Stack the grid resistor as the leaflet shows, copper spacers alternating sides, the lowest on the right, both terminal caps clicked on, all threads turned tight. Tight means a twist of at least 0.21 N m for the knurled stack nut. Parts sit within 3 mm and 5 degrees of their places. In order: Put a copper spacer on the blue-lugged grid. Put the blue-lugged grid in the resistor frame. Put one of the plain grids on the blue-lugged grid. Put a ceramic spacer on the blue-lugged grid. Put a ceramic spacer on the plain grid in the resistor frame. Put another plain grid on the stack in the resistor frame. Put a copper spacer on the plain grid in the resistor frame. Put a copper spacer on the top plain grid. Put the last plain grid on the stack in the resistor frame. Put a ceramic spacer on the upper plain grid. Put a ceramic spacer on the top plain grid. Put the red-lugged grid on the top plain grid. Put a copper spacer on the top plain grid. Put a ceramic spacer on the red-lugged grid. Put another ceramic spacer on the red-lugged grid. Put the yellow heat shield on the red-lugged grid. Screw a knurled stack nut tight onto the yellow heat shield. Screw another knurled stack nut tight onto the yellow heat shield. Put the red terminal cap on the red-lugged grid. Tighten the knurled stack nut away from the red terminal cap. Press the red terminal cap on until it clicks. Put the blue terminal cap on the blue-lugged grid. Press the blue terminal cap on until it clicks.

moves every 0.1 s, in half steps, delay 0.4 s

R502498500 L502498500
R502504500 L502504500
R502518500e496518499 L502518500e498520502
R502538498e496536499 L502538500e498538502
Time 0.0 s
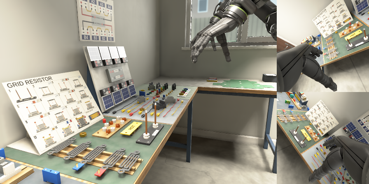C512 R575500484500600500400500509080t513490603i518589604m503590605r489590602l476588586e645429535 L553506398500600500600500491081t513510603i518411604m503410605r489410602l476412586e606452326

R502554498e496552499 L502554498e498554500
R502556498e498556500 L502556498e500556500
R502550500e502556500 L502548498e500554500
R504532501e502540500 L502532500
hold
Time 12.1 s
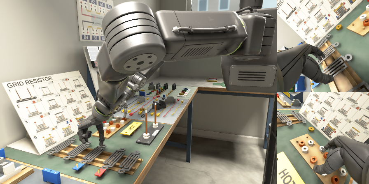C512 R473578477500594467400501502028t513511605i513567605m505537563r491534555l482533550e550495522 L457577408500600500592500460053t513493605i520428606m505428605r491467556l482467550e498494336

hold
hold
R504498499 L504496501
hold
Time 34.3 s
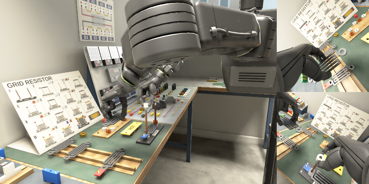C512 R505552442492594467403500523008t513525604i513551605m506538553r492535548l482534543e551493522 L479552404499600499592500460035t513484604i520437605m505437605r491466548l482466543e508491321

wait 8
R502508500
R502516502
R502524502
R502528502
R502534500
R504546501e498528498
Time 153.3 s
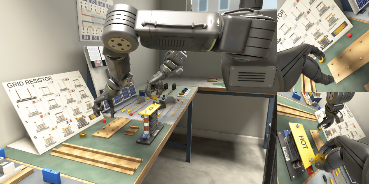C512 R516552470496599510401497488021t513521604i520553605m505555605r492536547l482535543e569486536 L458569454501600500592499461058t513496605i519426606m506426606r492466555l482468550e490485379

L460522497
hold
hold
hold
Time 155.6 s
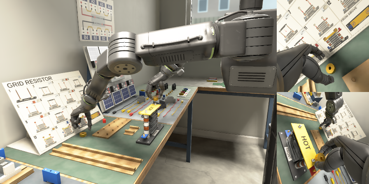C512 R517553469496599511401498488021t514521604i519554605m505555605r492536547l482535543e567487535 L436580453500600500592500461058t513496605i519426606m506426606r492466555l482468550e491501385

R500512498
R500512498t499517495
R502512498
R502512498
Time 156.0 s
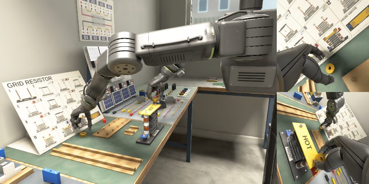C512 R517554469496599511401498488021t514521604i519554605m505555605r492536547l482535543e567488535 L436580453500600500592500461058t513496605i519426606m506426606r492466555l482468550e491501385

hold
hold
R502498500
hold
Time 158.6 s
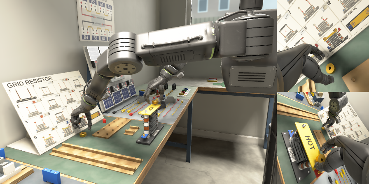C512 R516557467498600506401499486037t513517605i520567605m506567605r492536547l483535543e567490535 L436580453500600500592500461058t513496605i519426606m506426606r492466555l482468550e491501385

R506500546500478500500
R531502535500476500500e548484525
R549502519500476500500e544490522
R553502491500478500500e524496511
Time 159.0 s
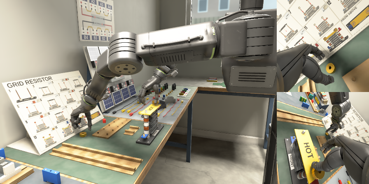C512 R510557465500600499404500474036t522518605i520567605m506567605r492536547l483535543e567489535 L436580452500600500592500461058t513496605i519426606m506426606r492466555l482468550e491501385

R546502467500478500500e498498498
R523500450500478500500
R500500445500476500500
R475500456500476500500
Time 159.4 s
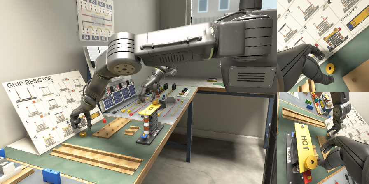C512 R511556471500600499408499462023t512531602i520567605m506567605r492536547l483535543e574487538 L435581453500600500592500461058t513496605i519426606m506426606r492466555l482468550e491501385

R458500475500476500500
R456500503500478500500
R466500525500478500500
R485500542500478502500
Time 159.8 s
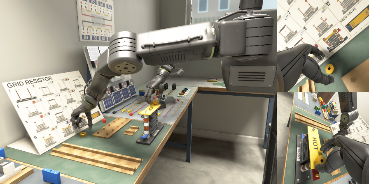C512 R516557466500600499413499451040t510514605i520567605m506567605r492536547l483535543e573486538 L436580453500600500592500461058t513496605i519426606m506426606r492466555l482468550e491501385

R508500547500478502500
R533502536500478502500e540498521
R550502517500478500500e535506518
R555502491500476500500
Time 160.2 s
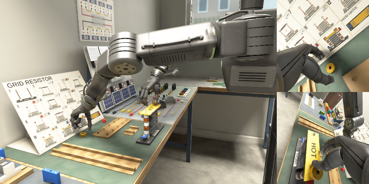C512 R510557463500600499420500440032t522522604i520567605m506567605r492536547l483535543e568483535 L436580452500600500592500461058t513496605i519426606m506426606r492466555l482468550e491501385

R548502467500476500500
R527500451500476500500
R502500445500478498500
R477500456502478498500
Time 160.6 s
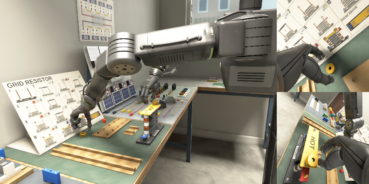C512 R512557469499600499428499431024t510530602i520567605m506567605r492536547l483535543e573481537 L435581453500600500592500461058t513496605i519426606m506426606r492466555l482468550e491501385

R460500475502478500500
R456500503500478500500
R464500525500478502500
R485502542500476502500
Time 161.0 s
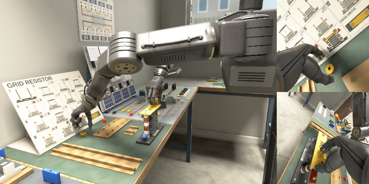C512 R518557465499600499437499423040t510514605i520567605m506567605r492536547l483535543e572481536 L436580453500600500592500461058t513496605i519426606m506426606r492466555l482468550e491501385

R511502545500476502500
R537504537500476500500
R553502518500476500500e533514519
R555502491500476500500e516506510
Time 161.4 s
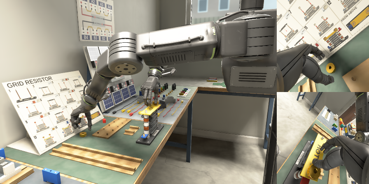C512 R512557462500600500447500415029t522525604i520567605m506567605r492536547l483535543e566481533 L436580452500600500592500461058t513496605i519426606m506426606r492466555l482468550e491501385

R548502467500478498500
R525500452500478498500
R501500447500478498500
R476500460500478500500
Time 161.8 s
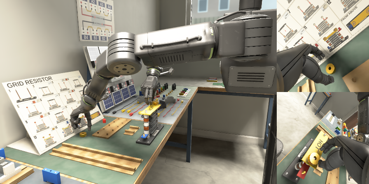C512 R514557468499600499459499409028t507526603i520567605m506567605r492536547l483535543e572484537 L435581453500600500592500461058t513496605i519426606m506426606r492466555l482468550e491501385

R462500477500476500500
R458498503500476502500
R466500525500476502500
R487502542500476500500
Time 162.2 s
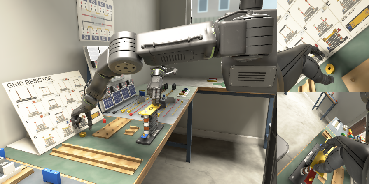C512 R519557463500600500471500404041t515513605i520567605m506567605r492536547l483535543e570485536 L436580453500600500592500461058t513496605i519426606m506426606r492466555l482468550e491501385

R512504548500476500500
R537502537500478500500e527508516
R553502520500478500500e527504516
R557500494500478500500e513498507
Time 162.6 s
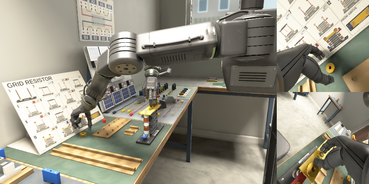C512 R513557461500600500483500401027t519528603i520567605m506567605r492536547l483535543e565488533 L436580452500600500592500461058t513496605i519426606m506426606r492466555l482468550e491501385

R549500472500476500500
R526500455500476498500
R506500452500478498500
R508500471500484498500
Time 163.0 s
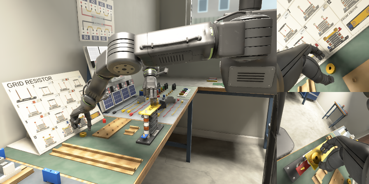C512 R514557467499600499494499400029t506526603i520567605m506567605r492536547l483535543e569490536 L435581453500600500592500461058t513496605i519426606m506426606r492466555l482468550e491501385

R519500498
R517500524
R505500544
R481500541i499500500m499500500
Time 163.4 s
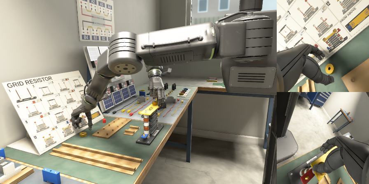C512 R521558464499600499507499400043t514511605i520567605m506567605r492536547l483535543e567490535 L436580453500600500592500461058t513496605i519426606m506426606r492466555l482468550e491501385

R461502528m498500500e487502493
R464502513i498500500e478498487
Re482500490
R492500498502500500500
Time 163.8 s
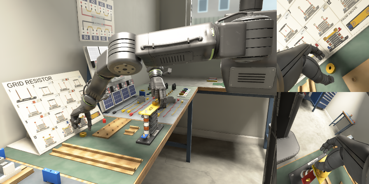C512 R523558465500600499512499401034t514520605i520567605m506567605r492536547l483535543e569491536 L436580453500600500592500461058t513496605i519426606m506426606r492466555l482468550e491501385

hold
hold
hold
Ri500491500m499491500
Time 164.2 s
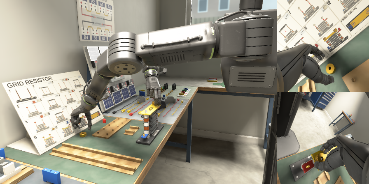C512 R518558469500600499512499401034t515520605i518567605m504567605r492536547l483535543e567492535 L435581453500600500592500461058t513496605i519426606m506426606r492466555l482468550e491501385

hold
hold
Rm500497500
hold
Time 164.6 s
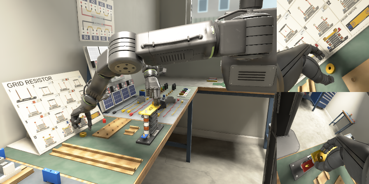C512 R517558469500600500512500401034t515520605i518567605m504567605r492536547l483535543e567492535 L436580453500600500592500461058t513496605i519426606m506426606r492466555l482468550e491501385

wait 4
Rt498500500i502496500m502496500r500498509l500498507
R502500498500502500500
Ri501498500m502498500
R502500500500506500500t500515497i500496499m500495498r500500501l500500501
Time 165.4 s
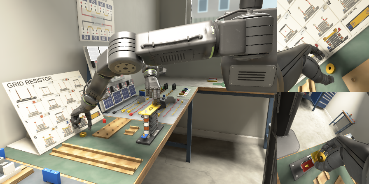C512 R517558469500600500512500401026t515519605i518558605m503558605r492536547l483535543e567492535 L436580453500600500592500461058t513496605i519426606m506426606r492466555l482468550e491501385

R502498500500528500500t502526492i499491497m500491496r500500497l500500498
R502498500500558500500t503527491i499490497m499489495
R502498498500588500500t504527490i498488496m499487494l501500498e539464519
R502500498502608500500m499486494r500500498l501501498
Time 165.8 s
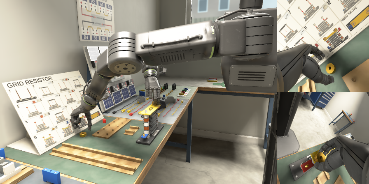C512 R517558469500600500511500401025t513518605i520556605m505556606r492533555l482533550e567492535 L435580453500600500592500461058t513496605i519426606m506426606r492466555l482468550e491501385

R502498498500612500500t505528488i497486495m500484493r500500498e525444506
R503498497498606500500t505526490i498487496m500485494r500500498l500500498e528490512
R502500498498606500500t506530488i498485495m500483493r500500498l500500498
R500500500498614502500t506533485i498484494m499481491r500500498
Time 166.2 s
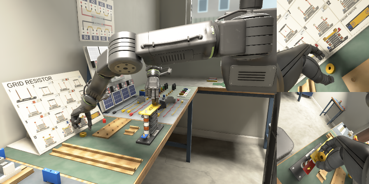C512 R517558469500600500486500401021t512522604i520556605m505557605r492533553l482533547e571489537 L436580453500600500592500461058t513496605i519426606m506426606r492466555l482468550e491501385

R500498502500626502500m499480491r500501498l500501498
R498498502499632504500t508532485e465560484
R498498502499630504500e435538468
R500498502501620504500r499501499l500501499e414504455
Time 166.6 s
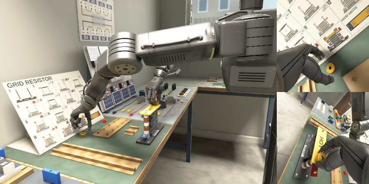C512 R518558469502600501432502426020t512523604i520554605m505557605r492533550l482533545e576485539 L435580452500600500592500461058t513496605i519426606m506426606r492466555l482468550e491501385

R500498500502608502500e394446434
R502498500502598500500e385388410
R502498502502590500500e391364388
R503496505502582500500t509533484m500479490r500501499e412374385
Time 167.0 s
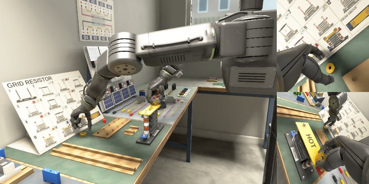C512 R517558468501600499400501496019t513524604i521554605m504557605r492534548l482534543e572495538 L436580452500600500592500461058t513496605i519426606m506426606r492466555l482468550e491501385

R505496507502576500500e435402392
R505496505502570500500e451428405
R503496503502566500500e462448420
R503498503500562500500i496483494m505485493e472462432
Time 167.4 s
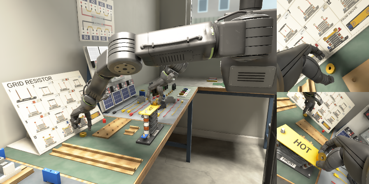C512 R517558468501600499412501547019t512524604i521553604m504557605r491535547l482535543e555482525 L435581453500600500592500461058t513496605i519426606m506426606r492466555l482468550e491501385

R503498503500556500500e479476446
R503498503500538500500
Rt510533484i494482493m502482492
hold
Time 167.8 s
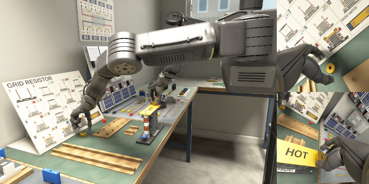C512 R517558468500600500436500577017t513524604i522554605m499554604r492536547l482535542e545468509 L435580452500600500592500461058t513496605i519426606m506426606r492466555l482468550e491501385

Rt512533483i494482492m500481490
hold
R500498498t511531486i497482493m499484493 Lt500499500m500501500
R500498498498502500500t505516496i498492498m500493498 L502506498t500495500i501504500m500505500
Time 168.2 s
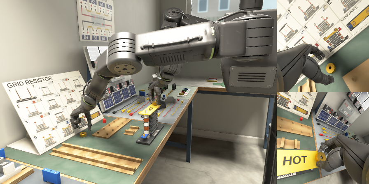C512 R517558469500600501452499588019t511524604i523554605m505556605r492536547l482535542e543465502 L435580452500600500592500461058t513496605i519426606m506426606r492466555l482468550e491501385

Rt499500500i500501500m500501500e500490492 L502518498
Rt499499500i500501500m500502500 L502530498t500495500i500504500m500505500
Rt500499500i500502500m500502500 L502534500t500496500i500504500m500505500
R501490496t501499500i500502500m500502500e503482488 L502532498t500496500i500505500m500506500
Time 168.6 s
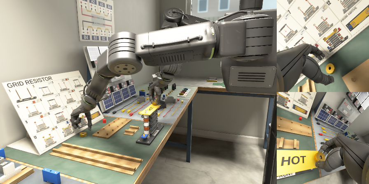C512 R517558469500600500453500588020t513522604i521555605m506554605r492536547l482535542e543465502 L436580453500600500592500461057t513496605i519426606m506426606r492466555l482468550e491501385

R502476498t501497500i500504500m500504500e510472490 L504524499t500496500i500505500m500506500
R502462498t501492500i500508500m500510500r500500503l500499503e517456487 L502514498t500496500i500505500m500506500
R504454499t501488500i499513500m500514500r500499503e522446482 Lt500496500i500506500m500506500
R502462498t501488500i499512500m500512500r500498506l500498505e520452482 Lt500496500i500506500m500506500
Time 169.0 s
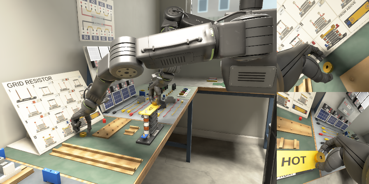C512 R517558469500600500454500589025t511520605i521558605m506557605r492536547l482535542e542464501 L436585453500600500592500461045t513490605i520431606m506433606r492466555l482468550e491504386

R502476500i499507500m500506500r500500503l500499502 Lt500496500i500506500m500506500
Rr500500503l500500501 Lt500496500i500506500m500506500
Rt500499500l501500501 Lt500495500i500506500m500507499
Rr500500502 L504488499t499500500i500506500m500501499
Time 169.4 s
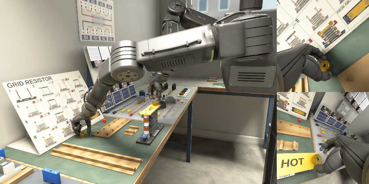C512 R517553469500600500454500589046t512511605i521569606m506569606r492535550l482534545e545457499 L435588453500600500592500461033t513485605i520438606m506441606r492466555l482468550e492506387

L507472495i500506500
Rr500500501l500500501 L521458478500502500500t500496499i500502499m500503499
Rl500500502 L540450456500504500500t501487497i499503498m499507498r500500499l501499499
Rr500499501 L561444434500508500500t502482496i499505498m499508497r500500497l501500498e486434405
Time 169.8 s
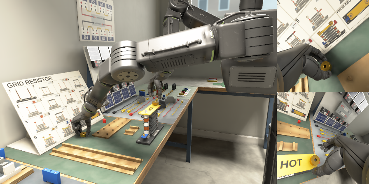C512 R517551469500600500454500589055t513505605i520573606m506573606r492534553l482533548e547453497 L435588453500600500592500461024t513483605i520446606m506446606r492466555l482468550e492506387

L577438416500510500500t502482496i499507498m499509497l501500498
L586436406500510500500t501482496i499508498m500510496l501500498
L591436403500510498500t501481495i498509497m500511496r500500498l501500498
L593436403498510498500i498508497r500500498l500500498
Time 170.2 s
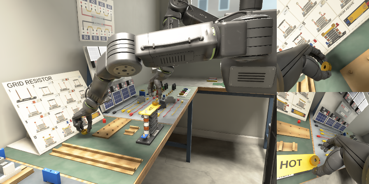C512 R517551469500600500454501589055t513505605i520573606m506573606r492534555l482533549e547453497 L439582449500600500591500460022t513482604i520448605m505446606r492466555l482467549e490502382

L593436403498510498500r500500498l500500498e534472370
L593436403498510498500r500500498l500500498e544478370
L591436403500510498500e554480373
L590436407500510498500r500499498l500499498e564488375
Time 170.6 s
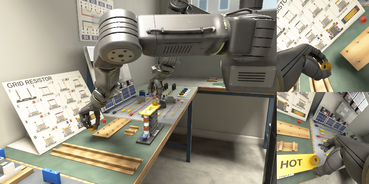C512 R517551469500600500454501589055t513505605i520573606m506573606r492534555l482533550e546453497 L452572434499600501589501455021t513481604i520448605m505447606r492466552l483467547e490491362

L587440408498510498500e571498380
L576450422498508498500e569506398
L558460439498506500500e560510421
L539476461498504500500t500481495m500511495r499499499l500499499e539504453
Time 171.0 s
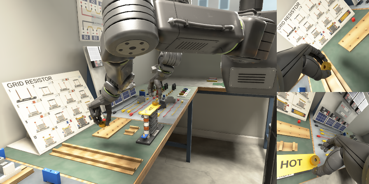C512 R517551469500600500454501589055t513505605i520573606m506573606r492534555l482533550e547454497 L466561418499600501587501450021t513481605i520448605m505447606r492466549l482467545e496487340

Le519504478
L510494494
hold
hold
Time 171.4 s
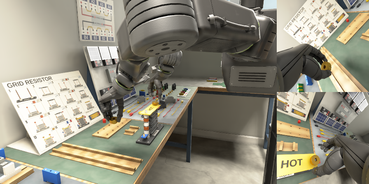C512 R517551469500600500454500589055t513505605i520573606m506573606r492534555l482533550e546453497 L477554406499600501584501446021t513481605i520448605m505447606r492465548l482466543e507487322

hold
hold
hold
R503498503 L503496503
